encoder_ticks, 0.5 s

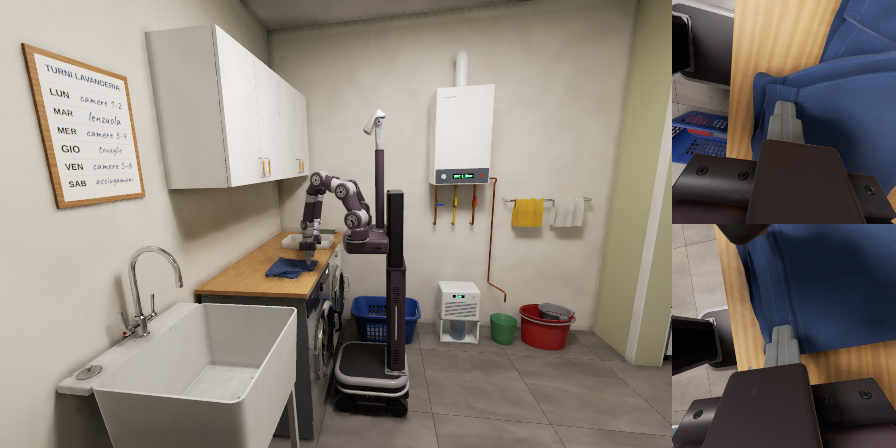R joints -7 24 39 107 81 32 -162, 365 -37 932, 1 52 -85, 100 0 1, 0. L joints -19 22 34 110 -13 15 125, 356 99 928, 1 6 -100, 100 5 1, 0. Torso joints 775. Base. Camera -83 1735 1484, 16 -97 -19, -99 -15 -3
1972,2325,2489,3262,2970,2408,208,0,1829,2299,2432,3301,1896,2216,3469,0,775,0,0,2048

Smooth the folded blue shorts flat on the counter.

1963,2353,2546,3214,3030,2399,148,0,1826,2334,2469,3275,1870,2171,3500,0,775,0,0,2048
